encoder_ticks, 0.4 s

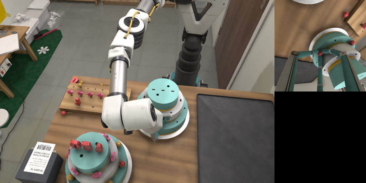R joints 99 10 -101 27 -66 110 10, 653 -79 916, -42 12 -90, -90 -17 40, 14, tips 0 -14 199, 12 5 199, -12 6 199. Torso joints 271. Base. Camera 1039 -29 1638, -58 -20 -79, -27 96 -4
3174,2167,903,2350,1302,3295,2158,14,0,-14,199,12,5,199,-12,6,199,271,0,0,2048

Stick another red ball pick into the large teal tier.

3174,2162,901,2340,1302,3298,2153,16,0,-15,199,13,7,199,-12,6,199,271,0,0,2048
